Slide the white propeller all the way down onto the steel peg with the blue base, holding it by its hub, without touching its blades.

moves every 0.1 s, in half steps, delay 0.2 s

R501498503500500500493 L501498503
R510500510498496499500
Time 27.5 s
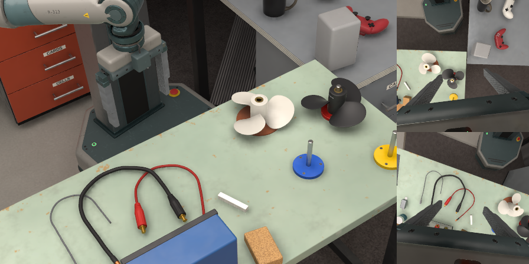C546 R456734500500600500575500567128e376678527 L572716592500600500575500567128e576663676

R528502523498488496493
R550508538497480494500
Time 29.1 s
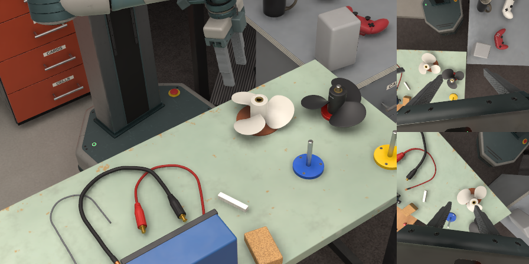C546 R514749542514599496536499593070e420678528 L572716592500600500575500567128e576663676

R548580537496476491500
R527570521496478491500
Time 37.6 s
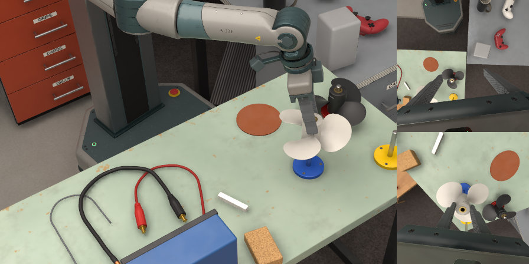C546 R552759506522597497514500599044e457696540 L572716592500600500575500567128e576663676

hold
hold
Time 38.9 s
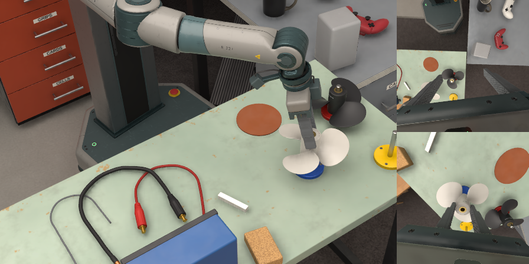C546 R551773506522597497514500599044e456704539 L572716592500600500575500567128e576663676

R496532502
R496520502
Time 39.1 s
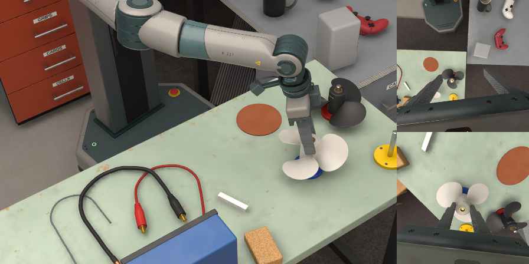C546 R551778506522597497514500599044e456705539 L572716592500600500575500567128e576663676

R496512502
hold
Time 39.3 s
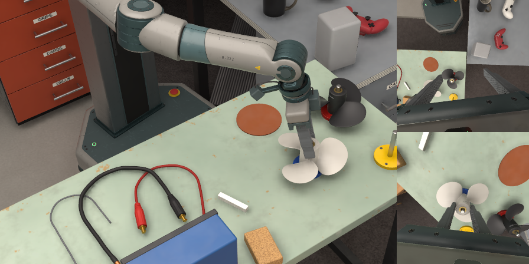C546 R551780506522597497514500599044e456707539 L572716592500600500575500567128e576663676

R496502502
hold
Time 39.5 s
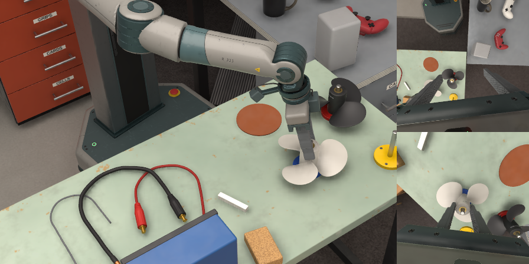C546 R551780506522597497514500599044e456707539 L572716592500600500575500567128e576663676

hold
R496500502
R496500502500500500532
hold
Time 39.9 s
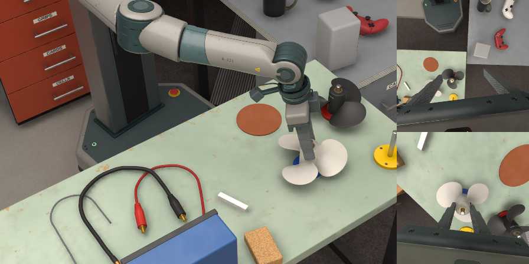C546 R551780506522597497514500599044e456707539 L572716592500600500575500567128e576663676

R496498502
hold
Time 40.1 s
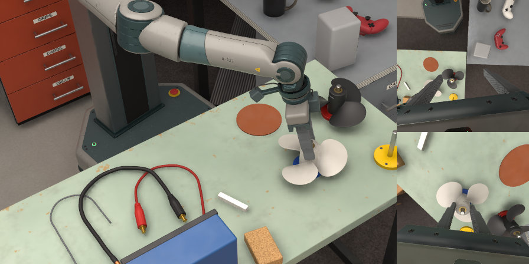C546 R551781506522597497514500599071e456707539 L572716592500600500575500567128e576663676

R497494501
R497486501
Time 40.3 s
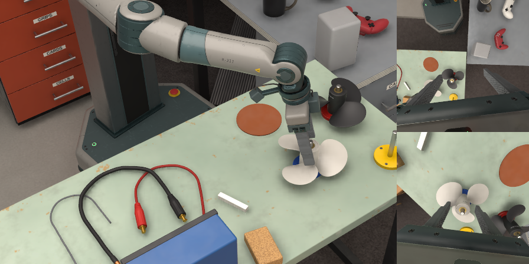C546 R551781506522597497514500599076e456707539 L572716592500600500575500567128e576663676

R499472502
R498454503
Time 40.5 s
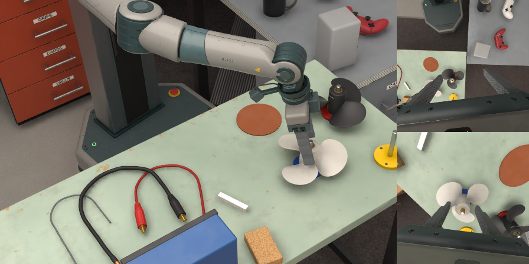C546 R551780506522597497514500599076e456707539 L572716592500600500575500567128e576663676

R496436502
R496416502
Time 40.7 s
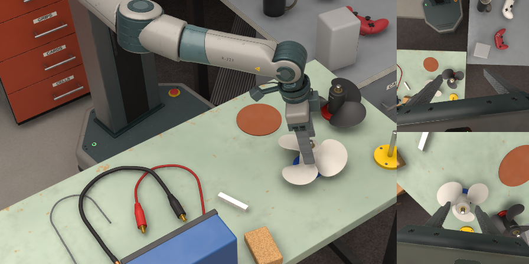C546 R551778506522597497514500599076e456705539 L572716592500600500575500567128e576663676

R496400502
R496398502e519446518
